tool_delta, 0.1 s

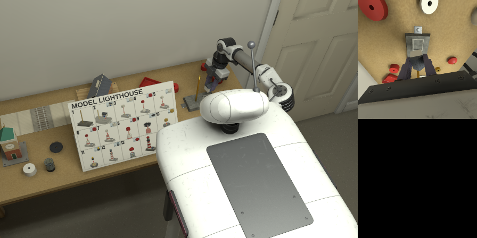R 249 1449 1304, -18 98 -12, 57 0 -82, 30. Base. Camera 1548, 6 79 61, 100 -7 0

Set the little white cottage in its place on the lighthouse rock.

R502504507504500518490 B500500500
